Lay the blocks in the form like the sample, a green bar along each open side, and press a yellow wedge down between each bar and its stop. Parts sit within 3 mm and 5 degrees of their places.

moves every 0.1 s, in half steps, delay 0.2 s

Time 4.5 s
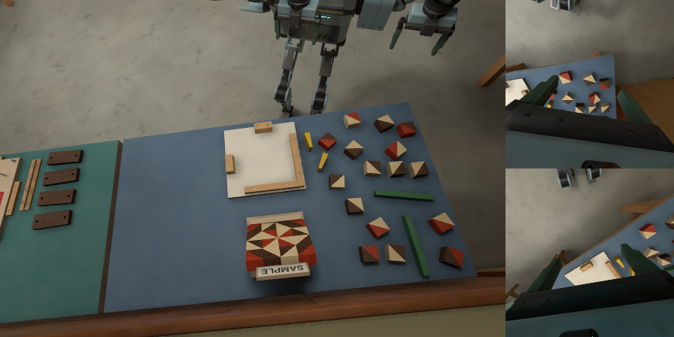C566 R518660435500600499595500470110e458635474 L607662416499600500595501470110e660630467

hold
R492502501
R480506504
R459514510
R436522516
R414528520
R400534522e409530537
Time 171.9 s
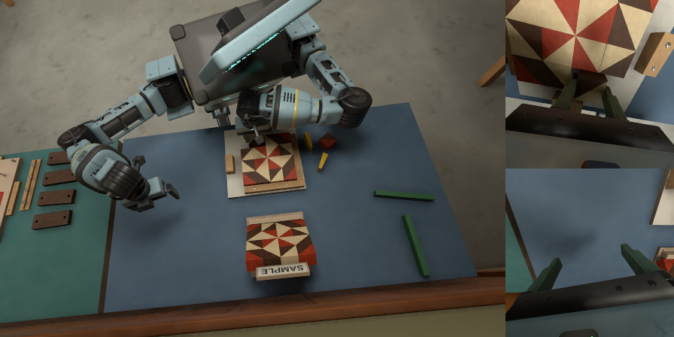C566 R405692307500600500595500532110e348667349 L478719373501600500400501493047e556671371

L501508494
L501504494
L501502496500500500510
L501500496500500500506
hold
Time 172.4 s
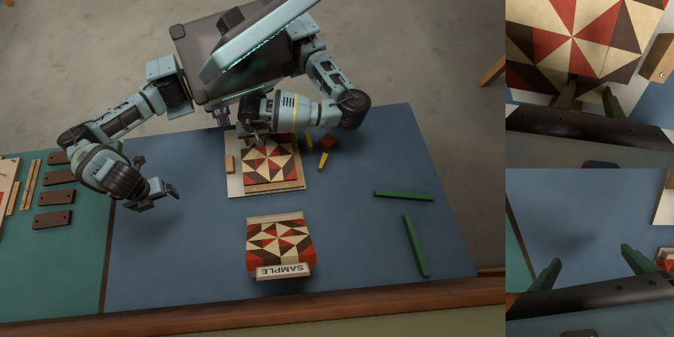C566 R405692307500600500595500532110e348667349 L478722373501600500400501493047e556673371

hold
L500500500500500498500
L500496500499500486500
L498492500503500473500
L498490500504500467500e435448488
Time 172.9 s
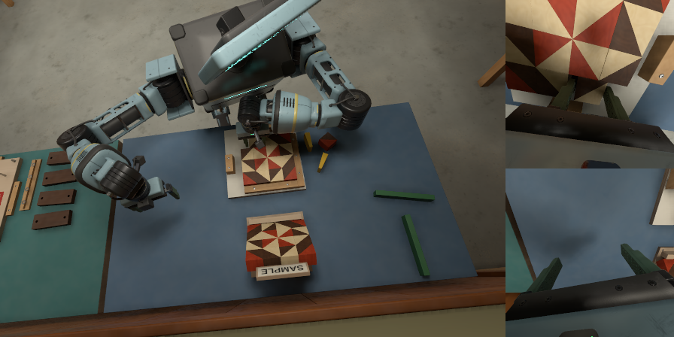C566 R405692307500600500595500532110e348667349 L478722372503600500400503493053e554671370

L504490499504500467500e440438495
L514492501502500477500e468456502
L521496502500500488500
L521498502
L516500501
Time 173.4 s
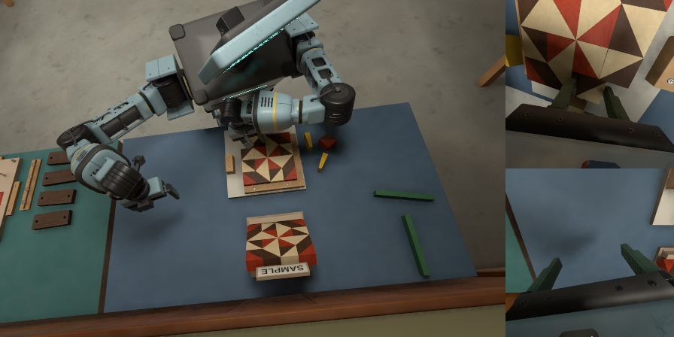C566 R405692307500600500595500532110e348668349 L480720372528596502404528493053e543661369

L508500501
hold
hold
hold
L500498500e494492501
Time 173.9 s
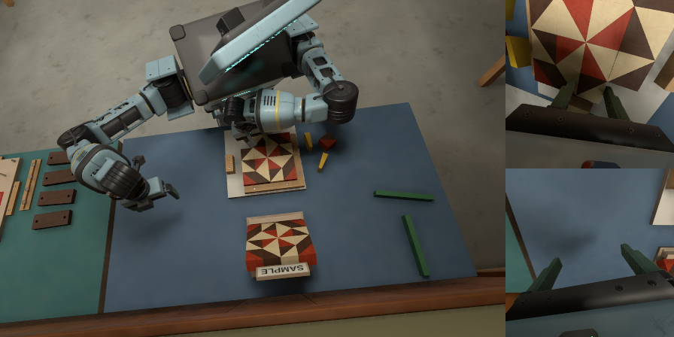C566 R405692307500600500595500532110e348668349 L482720372528596501404529493054e545660370

L496494499e492480503
L496484499e495470507
L498478500e498470509
L504474501500492502500e508476511
L514478501500480502508e520486511
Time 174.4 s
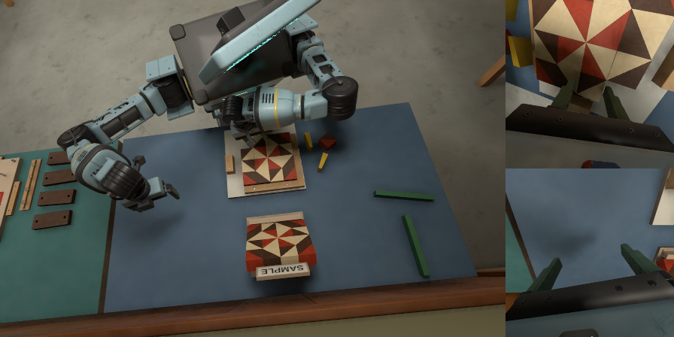C566 R405692307500600500595500532110e348667349 L482717372529596501405529493053e544655371

L531486504499462504500e544492516
L546496506499444506500e565500523
L560502505498432509500e583504533
L570502505496428509500e592500546
L574500507495428507500e594498556
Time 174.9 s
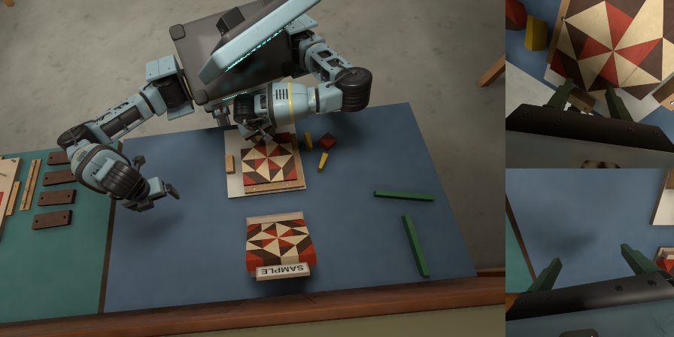C566 R405692307500600500595500532110e348668349 L492714373521597510414524455061e558653376

L574500505495428507500e589500563
L574500503493428505500
L574500503492428503500
L574500503492426501500
L575500500492428501500e564502582
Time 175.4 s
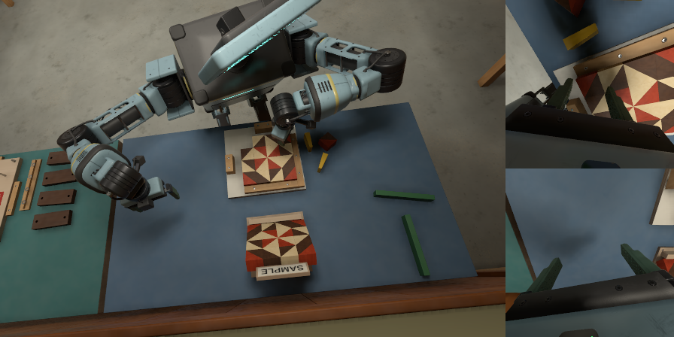C566 R405692307500600500595500532110e348667349 L512714374506599513462514409061e583654394

L575500500492428499500
L577500500492428499500
L577500500491428498500
L575502500491428496500
L569502501493438495500e526510566
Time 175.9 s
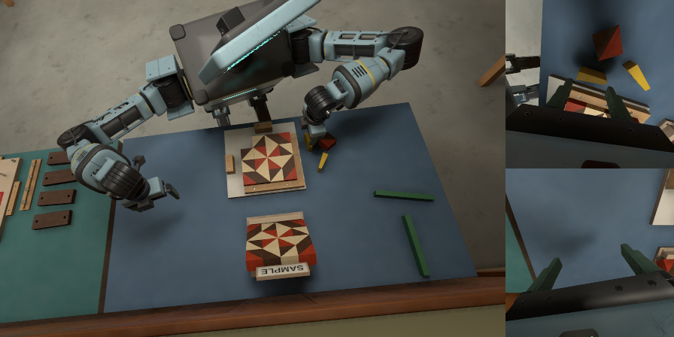C566 R405692307500600500595500532110e348668349 L534714373498600505530506405061e598657416

L561502501495450495500
L543508500497470496500
L526514499500486498500
L512514500
L504510499
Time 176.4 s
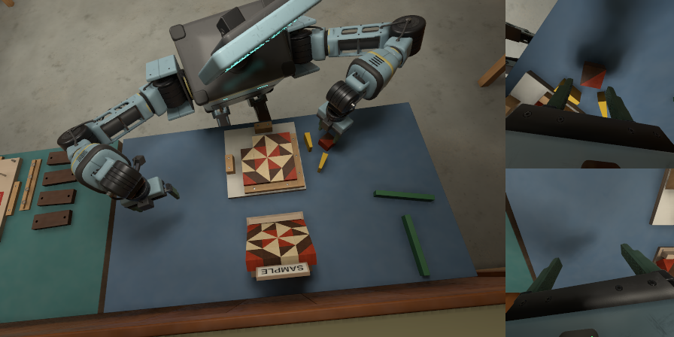C566 R405692307500600500595500532110e348668349 L548716373500600500564500423061e604661428

L500506500
hold
hold
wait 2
L498520500498500500500
L500536500498500498500
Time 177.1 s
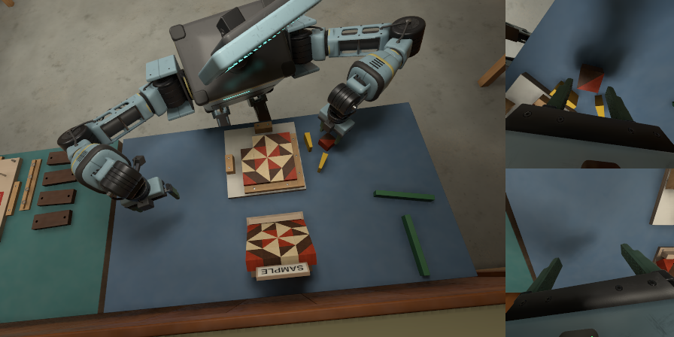C566 R405692307500600500595500532110e348668349 L548717373500600500564500423061e604661428

L500542500
L500538500500502498500
L500524500
L500510500498500500460
L500502500498500500460
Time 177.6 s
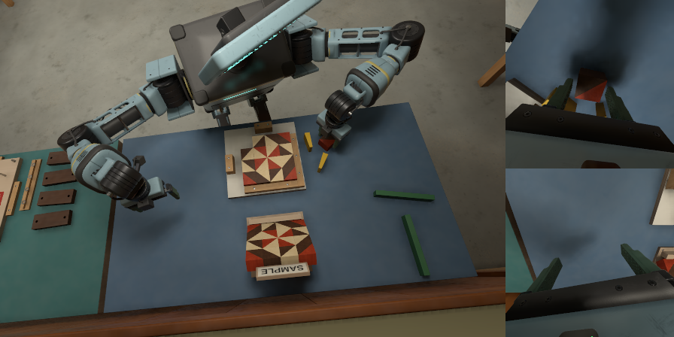C566 R405692307500600500595500532110e348668349 L548726373501600499564499423061e604665427

L500500500500500500460
L500500500500500500490
L500496500500500500490
L500482500500500500490e499484504
L500462500
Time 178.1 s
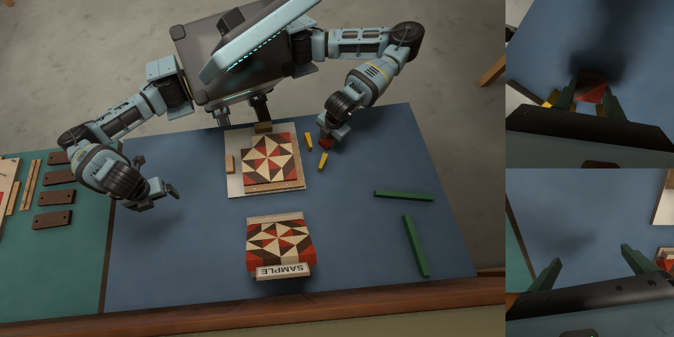C566 R405692307500600500595500532110e348668349 L548727373501600499564498423047e604665427

L498438500500502500500
L492424499500508500500
L475436498500526500500e492488481
L455458498502544500500e486490460
L435480498502560500500e478480445
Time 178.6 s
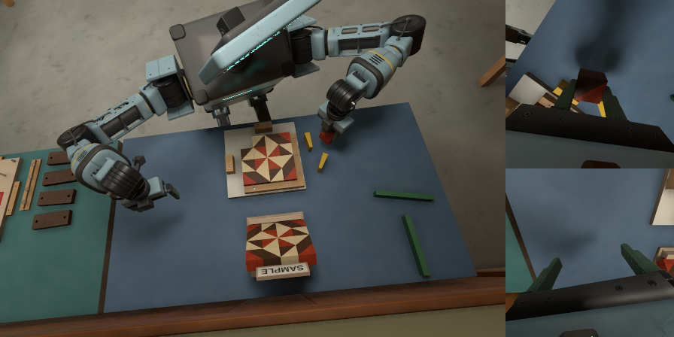C566 R405692307500600500595500532110e348668349 L546711373501600498557498418047e603660427

L414492498500572500500
L404498497498576500500
L402500496498576500500
L400500496500576502500e444484415
L400500496500576502500e434484417
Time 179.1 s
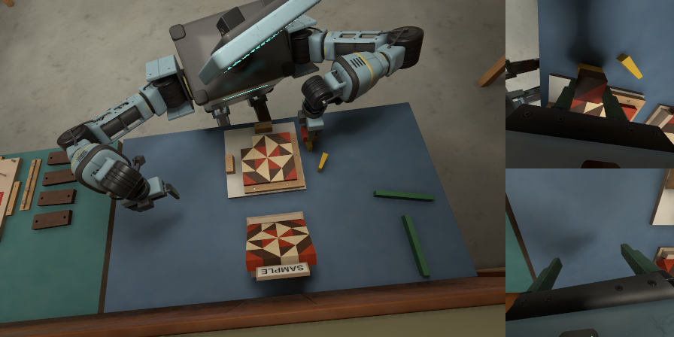C566 R405692307500600500595500532110e348668349 L523708373501600498494498400047e593655407

L402500496500576500500e430488419
L402500496500576500500e425494422
L402500496500576502500
L400498496498576502500
L400498496498576500500
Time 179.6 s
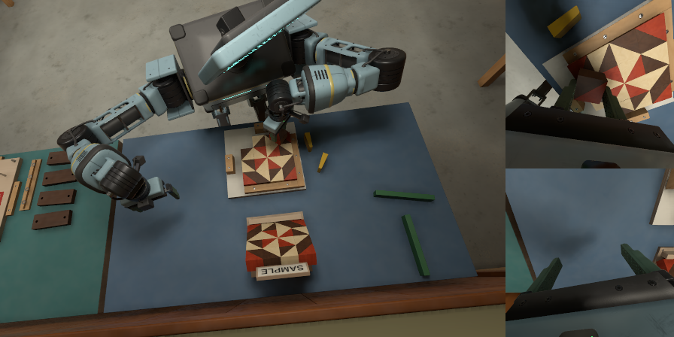C566 R405692307500600500595500532110e348668349 L495709373500600500429500429047e572652385

L404500497500574500500e407504448
L412500498500566500500e415504459
L424500498498552502500e427504471
L447502498498532502500
L469506498500514500500
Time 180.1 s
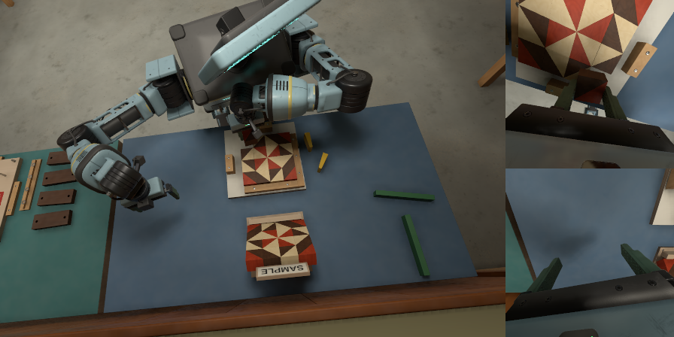C566 R405692307500600500595500532110e348667349 L470709373500600500401500485047e549654373

L486504499500504500500
L496504499
hold
L502502500
hold
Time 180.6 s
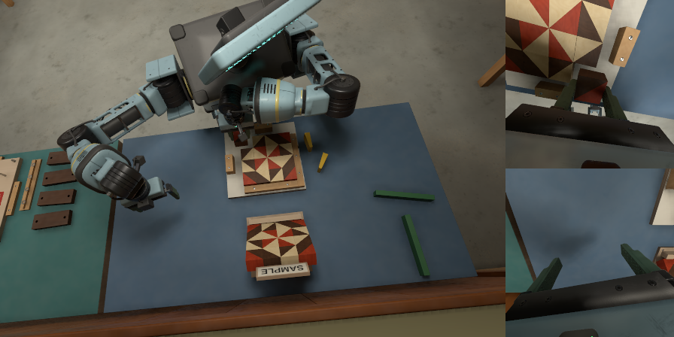C566 R405692307500600500595500532110e348668349 L466710373500600500400500492047e544655371

hold
hold
L500516502
L500534502500502498500
L500546502
L500548500
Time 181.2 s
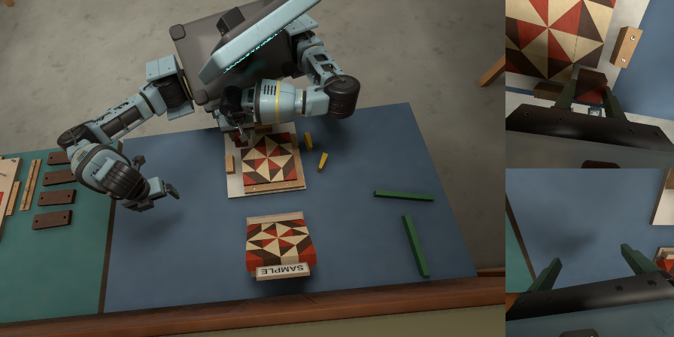C566 R405692307500600500595500532110e348668349 L466713373500600500400500492047e544657370

L500540500
L500528500
L500516498
L501508496
L501506494
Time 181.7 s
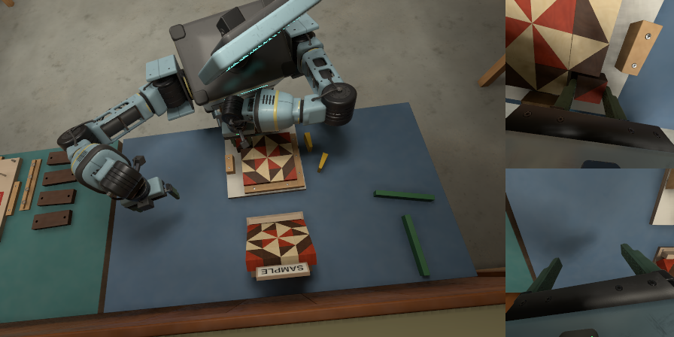C566 R405692307500600500595500532110e348668349 L466723373501600500400501493047e544662369

L501506494500500500510
L501506494500498500506
hold
L500500498500500500500
hold
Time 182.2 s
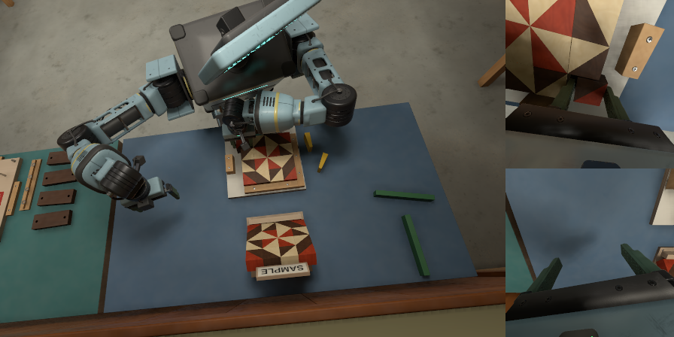C566 R405692307500600500595500532110e348668349 L466723371500600500400500492053e544663369

Le500508498
L500500500e499528494
Le501536492
L500498502501500494500
L500492500502500479500
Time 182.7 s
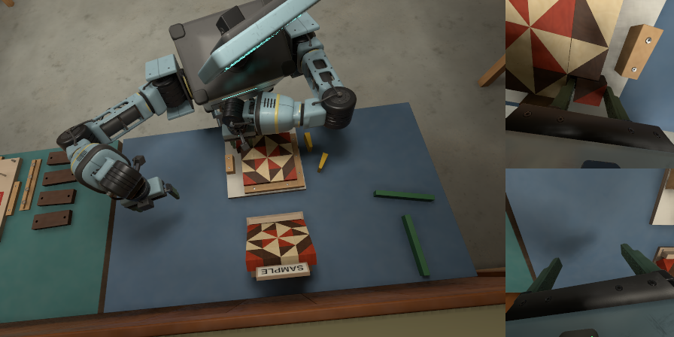C566 R405692307500600500595500532110e348667349 L466723371500600500400500492053e544668368

L500488500502500469500
L500486500504500465500
L508488501502500469500
L516492501503500481500e482478503
L523496502501500492500e503488504
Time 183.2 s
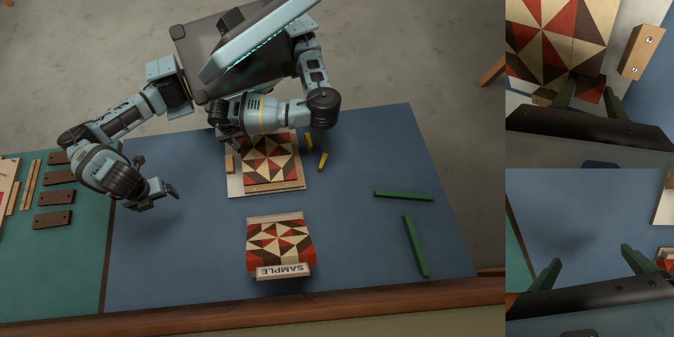C566 R405692307500600500595500532110e348668349 L467720372526597502404526492053e531662367

L521500502e513498502
L513502502e513498502
L506500501e506500501
Le502502500
hold
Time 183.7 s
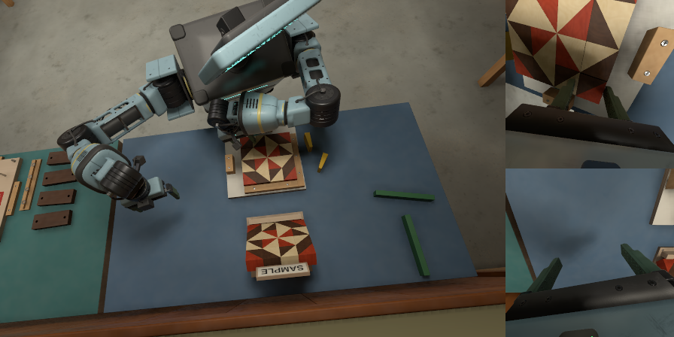C566 R405692307500600500595500532110e348668349 L470720372529596502405529492054e533660367

hold
L498498498
L494492499
L494482499e493472507
L498472500e496456513
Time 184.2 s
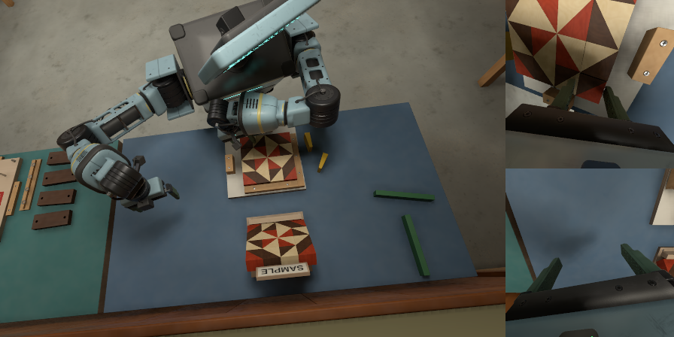C566 R405692307500600500595500532110e348667349 L470719372529596502405529492053e532660367

L498466500501500504500e506462513
L498470500500500512500
L496484499498500523500
L492496499497500529500
L492500499498500531500
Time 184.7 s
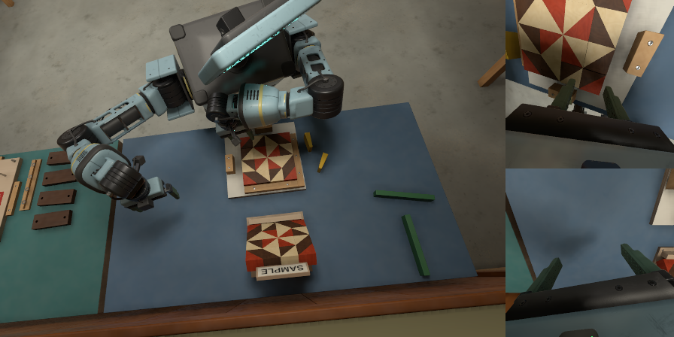C566 R405692307500600500595500532110e348668349 L469712372520598501402520492053e536654370

L492500499497500527500
L496500499497500519500
L498502500499500508500
hold
hold
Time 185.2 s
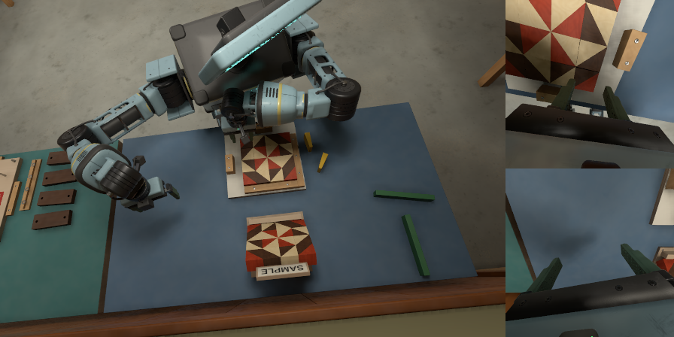C566 R405692307500600500595500532110e348668349 L467713372500600500400500492053e546658370

hold
B500500499
B498503492
B496509480
L500498502 B493515465
B491520452
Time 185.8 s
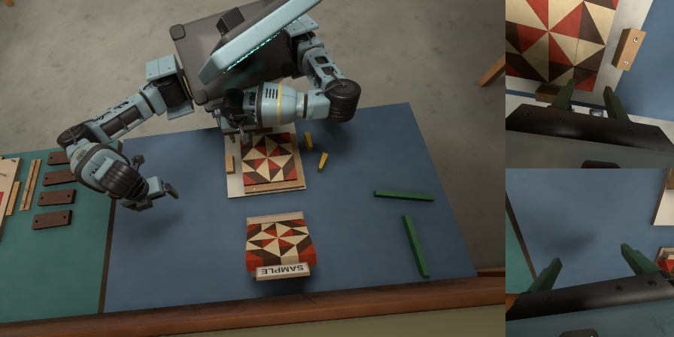C566 R402692310500600500596500529110e347668353 L466713372500600500400500495053e545658369

B489525441
B488528434
B487530429
B487531428
B487530429
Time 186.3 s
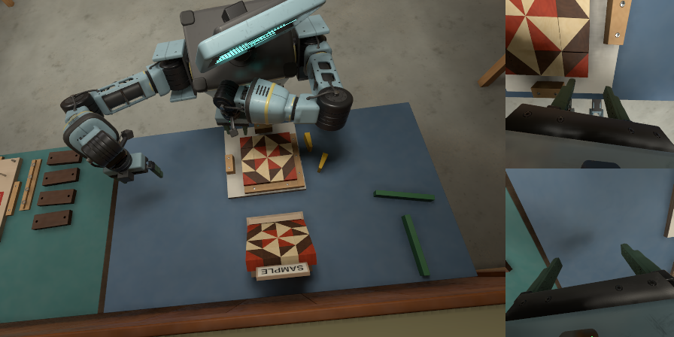C566 R385692336500600500600500507110e340668390 L461712382500600500402500517053e537658361

B488528433
B489524442
B491520452
B494514465
B496508479
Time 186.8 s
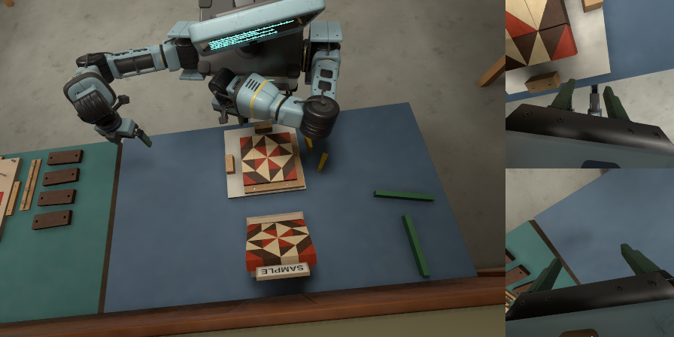C566 R374692366500600500599500483110e342668429 L459712394500600500408500540053e527658355

hold
hold
hold
hold
hold
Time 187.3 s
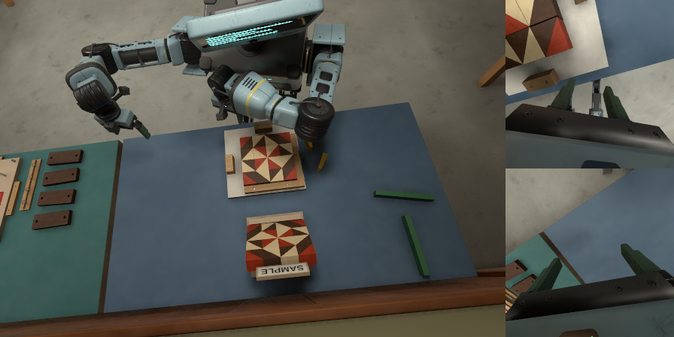C566 R372692370500600500598500480110e343668435 L458712395500600500410500543053e525658355

hold
hold
L508500497500490500477
L517500491500476500500
L533500482500454500500
L548500473500436500500
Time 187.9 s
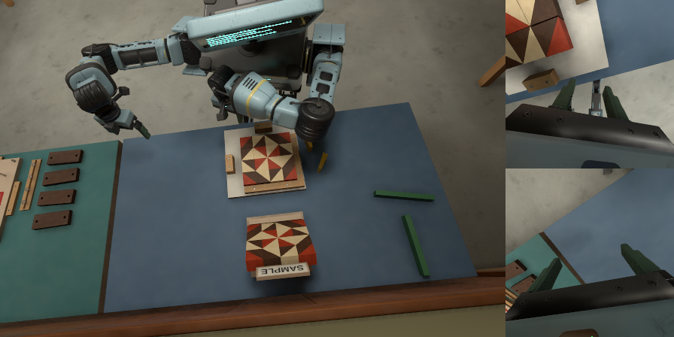C566 R372692371500600500598500480110e343668435 L459712395500600500408500538036e527658354

L559502467502428498500e572484495
L566502463502424498500
L568500463500422500500
L570500463500422500500
L570500461500422498500e584488513
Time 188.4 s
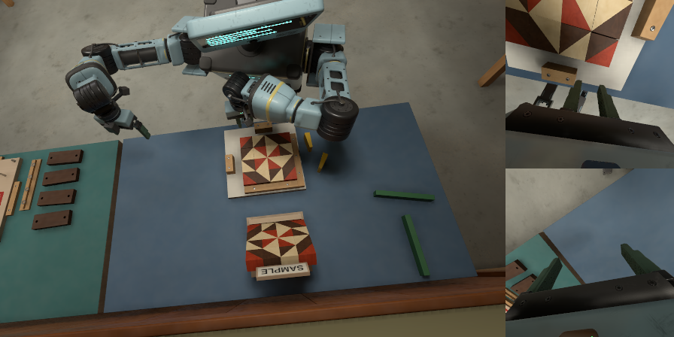C566 R372692371500600500598500480110e343668435 L474713386500600500403500476030e547655353

L568502461502424498500e584490517
L568500463502424498500e585498519
L570500463500422498500e584500523
L568502461500422498500e580500528
L568502461500424500500e577504533
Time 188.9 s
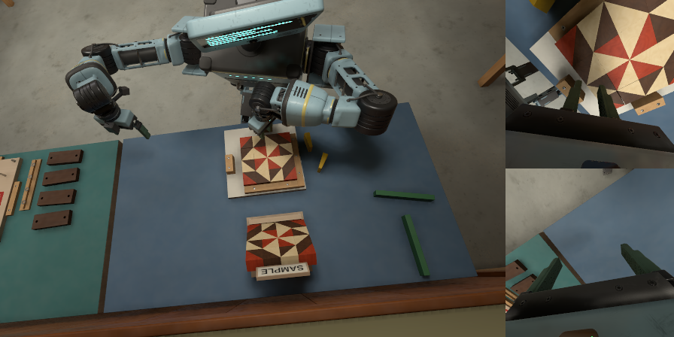C566 R372692371500600500598500480110e343668435 L493713375500600500444500417030e571654357

L568500461502424500500e576508535
L568500461502422498500e570508536
L568502461500422498500e562510537
L568502461500422498500e562514539
L568500461500424500500e556516540
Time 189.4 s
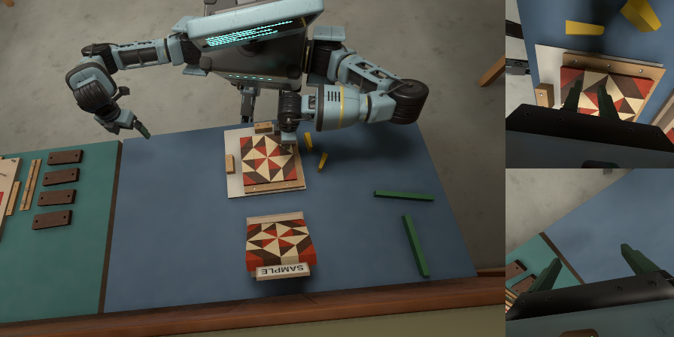C566 R372692371500600500598500480110e343668435 L511713364500600501514501401030e592656367

L568500461500424500500e554518541
L568502461502424498500e550516540
L570502461502422498500e542512539
L568500461500422498500e539522536
L568500461500424498500e536536530
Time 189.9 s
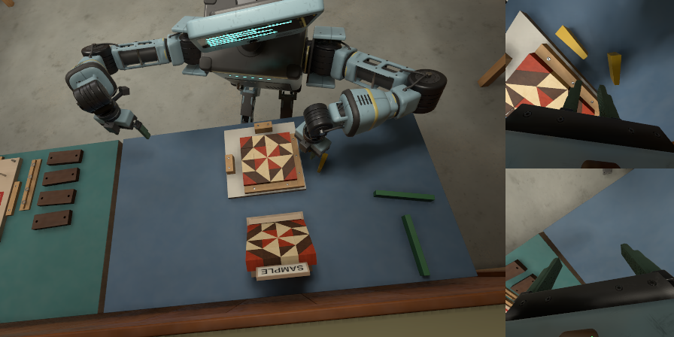C566 R372692371500600500598500480110e343668435 L530713352500600501577501436030e606661378

L568502461500424500500e530530529
L570502459502422500500e526518530
L570502461502424498500e521512527
L568502461500424498500e519510525
L568502461500422498500
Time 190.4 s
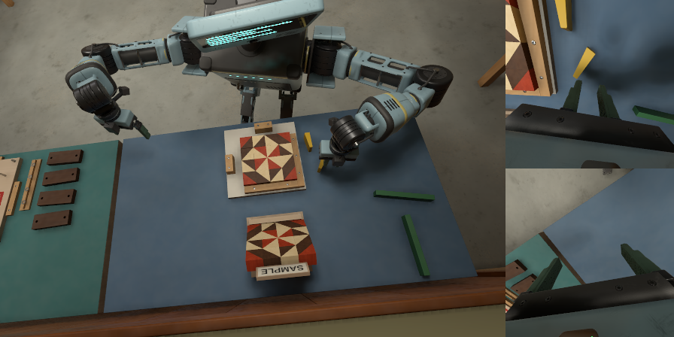C566 R372692371500600500598500480110e343668435 L549713341500600501600500505030e614667386

L570500461500422500500
L570502461500422500500
L570502461500424498500
L568502461502424498500
L568500461502426500500
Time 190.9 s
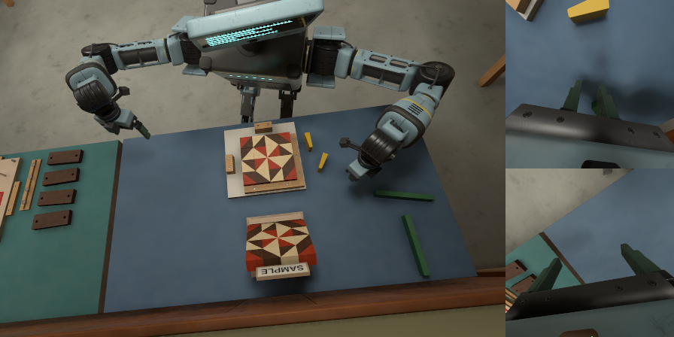C566 R372692371500600500598500480110e343668435 L568714330500600500570500571030e618670390

L563502464500434500500e501494504
L553506470500446498500e500496502
L536514477500466498500e500504500
L522524488500486500500e500504498
L509524494e503506504
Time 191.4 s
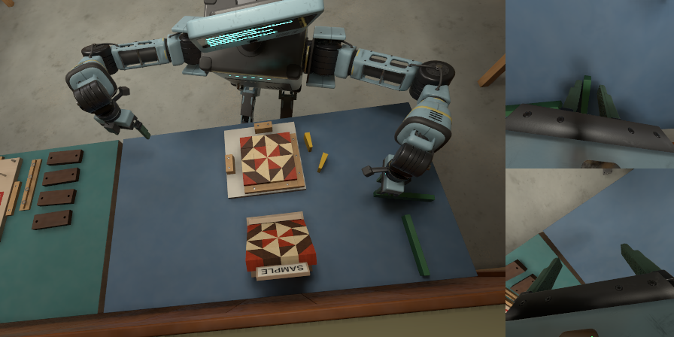C566 R372692371500600500598500480110e343668435 L584715321500600500517500598030e618671390

L504516497
L500510500
hold
hold
hold
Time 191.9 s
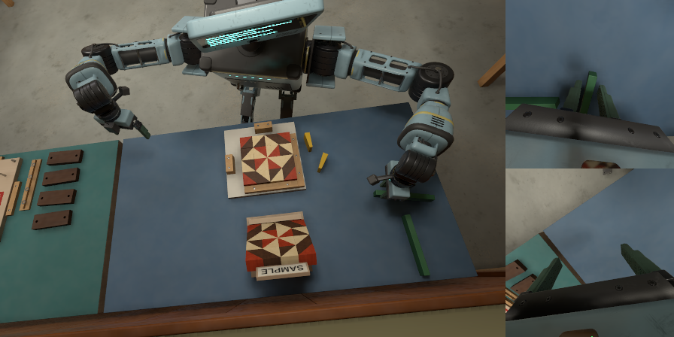C566 R372692371500600500598500480110e343668435 L586719319500600500515500599030e618672390

hold
L502518502500498498500
L507536505
L509542504
L507536503
L502522502
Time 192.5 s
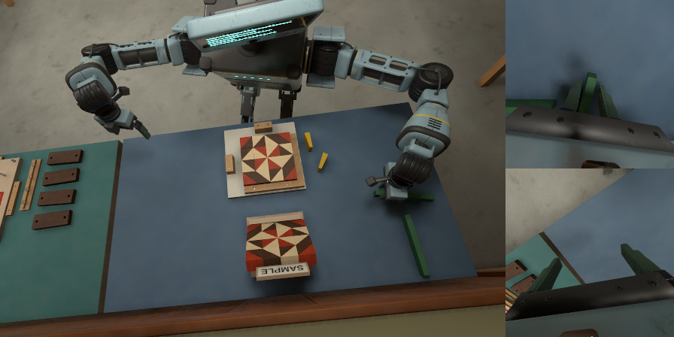C566 R372692371500600500598500480110e343668435 L587725320501600500514500599030e619673391

L500510500498500500470
L500502500
hold
hold
L500496500
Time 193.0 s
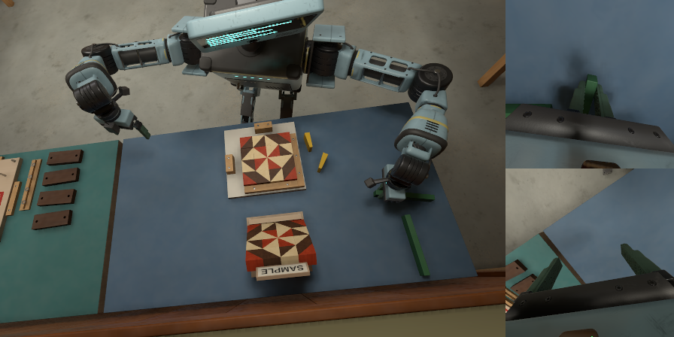C566 R372692371500600500598500480110e343668435 L588729320500600499514501599017e619675392

L500482500
L500462500
L500438500
L496422501502502498500
L481428506502508498500e493476493
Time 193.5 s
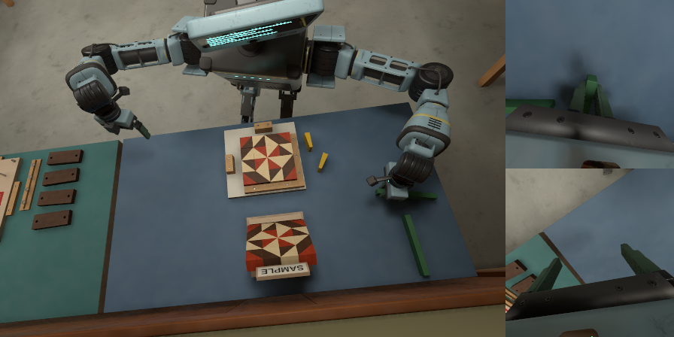C566 R372692371500600500598500480110e343668435 L588721320500600499514501599017e619673392

L462444513500514500500e493476493
L435470524500522500500e492484491
L412492532500528500500e492492487
L393498538500532500500e486488480
L386500541500534500500e478482471
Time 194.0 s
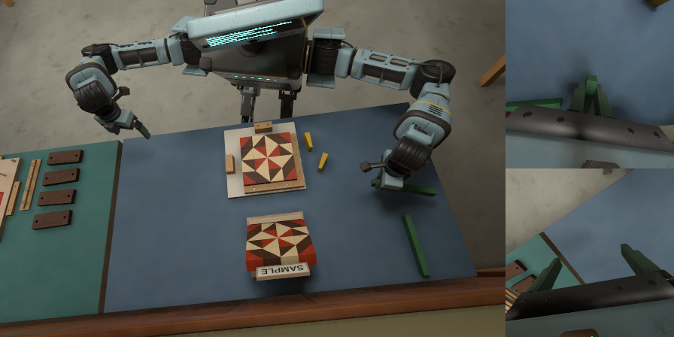C566 R372692371500600500598500480110e343668435 L574709325501600499529500596017e617668390

L384500544502532502500e473478466
L384500544502532502500e468478461
L384500544500534500500e459474455
L382500544500534500500e450470450
L382498544500532502500e442470448
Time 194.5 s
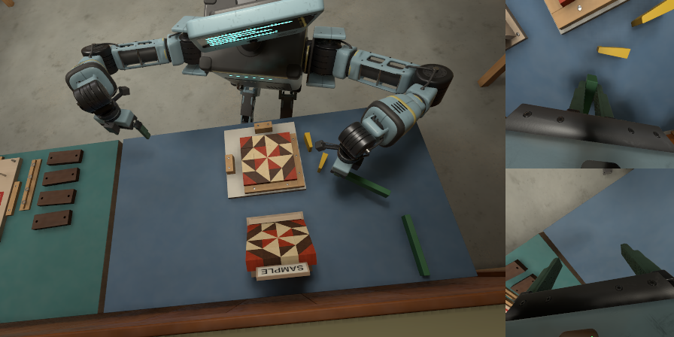C566 R372692371500600500598500480110e343668435 L543709338501600499558500582017e608662380

L384500544500532502500e431472446
L384500542500532502500e421470445
L384498542500532500500
L384498542500532500500
L384500542500532502500
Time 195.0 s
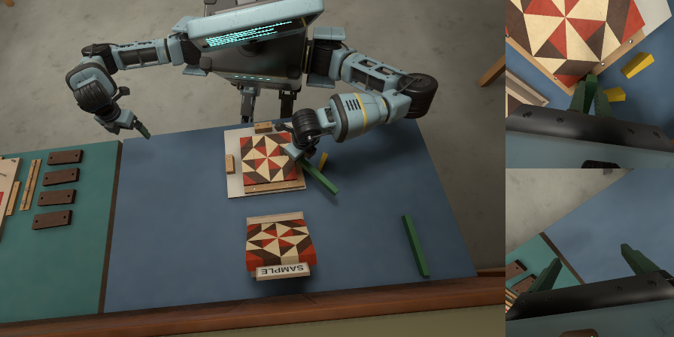C566 R372692371500600500598500480110e343668435 L512709350501600499580500560017e588654365

L386500541500534502500e393480463
L386500541500534500500e387480470
L386498541500532500500e384488477
L386500541500530502500e383494485
L395500538500528502500e395498493
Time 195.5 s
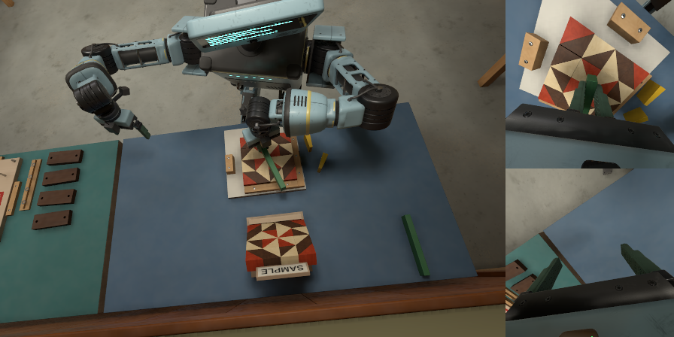C566 R372692371500600500598500480110e343668435 L480709363501600500595499532017e558649356

L412504530498522500500e409498501
L439512521498514500500e435504502
L464518513e462506501
L485518505500502502500
L496514501
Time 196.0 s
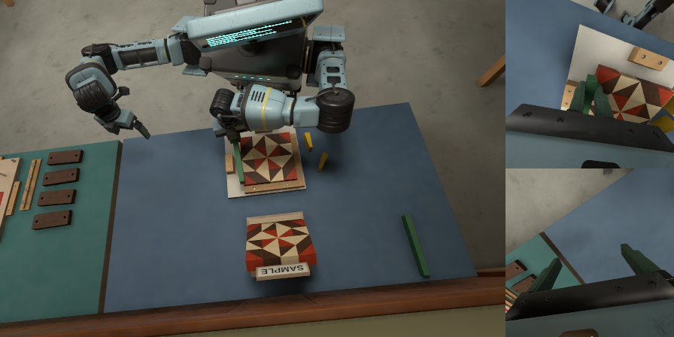C566 R372692371500600500598500480110e343668435 L459712371501600500599499516017e536650355

hold
L500502498
hold
hold
L502500500
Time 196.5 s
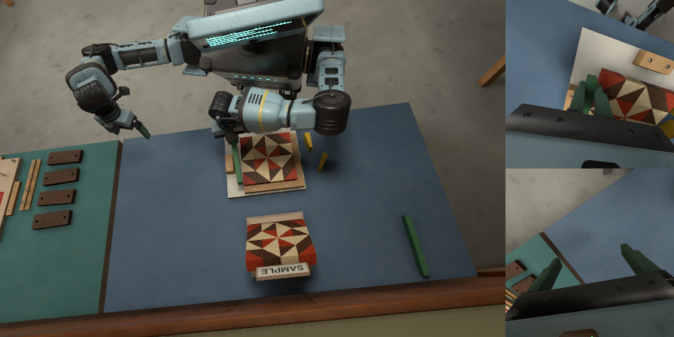C566 R372692371500600500598500480110e343668435 L459714371500600500599500515017e535651355

hold
hold
hold
L499512504502502498500
L498524509
L497534507502502500500
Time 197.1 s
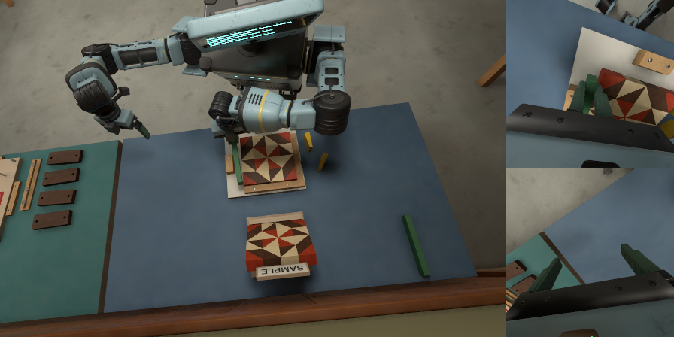C566 R372692371500600500598500480110e343668435 L459715371501600500599499515017e535652355

L498536502
L500532502
L500528502
L500518500
L500508500500500500510
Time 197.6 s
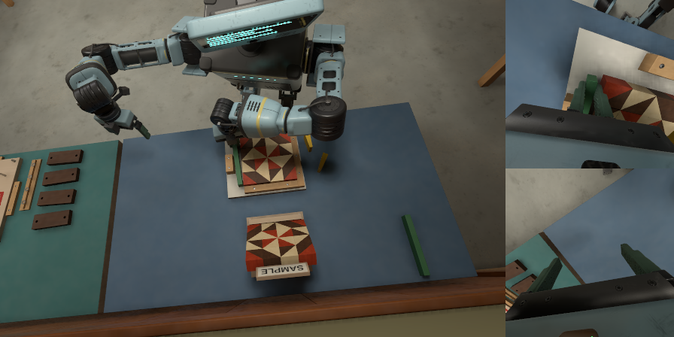C566 R372692371500600500598500480110e343668435 L459723372501600501599499514017e533656353

L500502500500500500504
L500498500
L502486500
L500474500500502500500
L495474497496506501500
